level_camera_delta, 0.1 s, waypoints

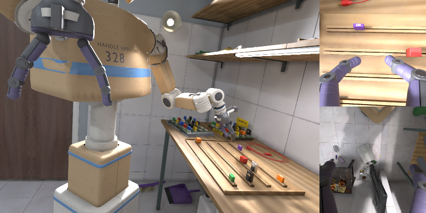R -159 65 336, 0 100 0, 98 0 18, 126, tips 0 -74 146, 0 74 147. L 388 301 946, 50 86 12, 22 1 -98, 41, tips 0 29 146, 0 -29 146. Base. Camera 1204, 2 19 98, 99 -11 0

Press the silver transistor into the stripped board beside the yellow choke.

R500500500t500500500i500500500 L524502424499498500499t500499500i500500500 B500501500
